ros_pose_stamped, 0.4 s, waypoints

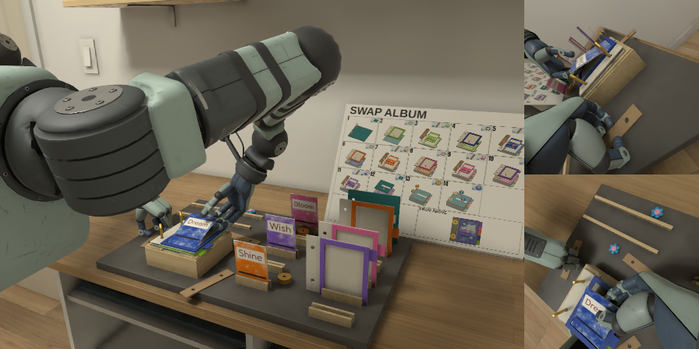R 455 -37 100, -76 49 -43, 55 13 -82, 13, tips 13 27 104, 17 53 106, 4 51 105, -10 49 101. L 460 108 16, 0 0 -100, -17 99 0, 9, tips 14 -23 91, 15 -53 92, 5 -36 60, -8 -34 54. Base. Camera -209 -526 470, 83 45 -33, 47 -88 -3
right_pose: {position: {x: 0.4546, y: -0.0373, z: 0.0997}, orientation: {x: -0.643, y: -0.551, z: 0.153, w: 0.510}}
right_gripper: {position: 0.0126}
right_thumb: {thumb_x: 0.0129, thumb_y: 0.0268, thumb_z: 0.1042}
right_index: {index_x: 0.0171, index_y: 0.0526, index_z: 0.1055}
right_middle: {middle_x: 0.0035, middle_y: 0.0514, middle_z: 0.1051}
right_ring: {ring_x: -0.0102, ring_y: 0.0487, ring_z: 0.1010}
left_pose: {position: {x: 0.4597, y: 0.1085, z: 0.0164}, orientation: {x: 0.086, y: -0.996, z: 0.002, w: 0.001}}
left_gripper: {position: 0.0092}
left_thumb: {thumb_x: 0.0144, thumb_y: -0.0231, thumb_z: 0.0905}
left_index: {index_x: 0.0150, index_y: -0.0533, index_z: 0.0918}
left_middle: {middle_x: 0.0049, middle_y: -0.0365, middle_z: 0.0599}
left_ring: {ring_x: -0.0083, ring_y: -0.0338, ring_z: 0.0537}
base: {forward: 0.0000, left: 0.0000, turn_left: 0.000}

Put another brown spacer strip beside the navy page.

right_pose: {position: {x: 0.4777, y: -0.0376, z: 0.1032}, orientation: {x: -0.642, y: -0.551, z: 0.154, w: 0.511}}
right_gripper: {position: 0.0139}
right_thumb: {thumb_x: 0.0127, thumb_y: 0.0271, thumb_z: 0.1042}
right_index: {index_x: 0.0171, index_y: 0.0529, index_z: 0.1051}
right_middle: {middle_x: 0.0035, middle_y: 0.0529, middle_z: 0.1055}
right_ring: {ring_x: -0.0110, ring_y: 0.0580, ring_z: 0.1029}
left_pose: {position: {x: 0.4605, y: 0.1081, z: 0.0158}, orientation: {x: 0.086, y: -0.996, z: 0.002, w: 0.001}}
left_gripper: {position: 0.0000}
left_thumb: {thumb_x: 0.0147, thumb_y: -0.0259, thumb_z: 0.0891}
left_index: {index_x: 0.0156, index_y: -0.0497, index_z: 0.0901}
left_middle: {middle_x: 0.0049, middle_y: -0.0365, middle_z: 0.0556}
left_ring: {ring_x: -0.0082, ring_y: -0.0338, ring_z: 0.0510}
